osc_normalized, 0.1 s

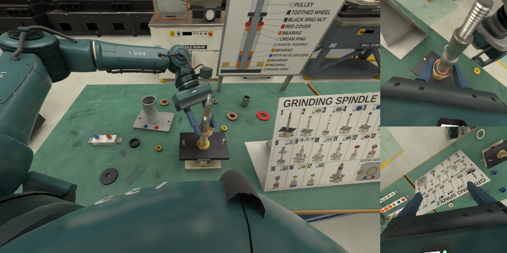R 386 -306 391, 0 0 -100, 0 100 0, 110. L 385 50 164, -52 -54 -67, -72 69 0, 45. Base. Head 15 50. Camera 104 20 501, 62 17 -77, 26 -97 0

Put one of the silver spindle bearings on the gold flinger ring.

[0.000, 0.000, 0.000, 0.000, 0.000, 0.000, -1.00, 0.000, -0.001, -0.118, 0.000, 0.000, 0.000, 0.36, 0.000, 0.000, 0.000, 0.000, 0.000]
